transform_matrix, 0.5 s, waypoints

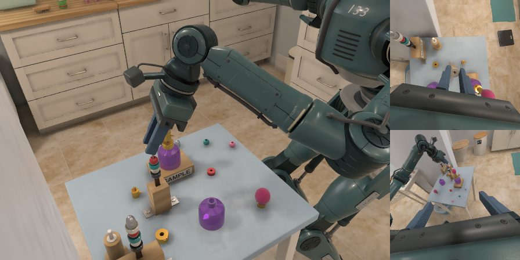R 347 -135 357, 54 64 -55, 71 -69 -12, 110. L 621 251 192, 45 5 -89, 9 -100 -1, 20. Base. Camera 606 738 590, -12 -78 -61, -99 17 -3
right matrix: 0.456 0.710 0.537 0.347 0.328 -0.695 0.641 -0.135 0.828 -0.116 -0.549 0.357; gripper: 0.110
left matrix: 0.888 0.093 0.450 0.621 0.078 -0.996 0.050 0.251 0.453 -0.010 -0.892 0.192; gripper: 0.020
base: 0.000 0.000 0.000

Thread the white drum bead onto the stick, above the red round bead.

right matrix: 0.456 0.710 0.537 0.347 0.328 -0.694 0.641 -0.134 0.828 -0.116 -0.549 0.357
left matrix: 0.888 0.093 0.451 0.621 0.079 -0.996 0.050 0.252 0.453 -0.009 -0.891 0.179; gripper: 0.014
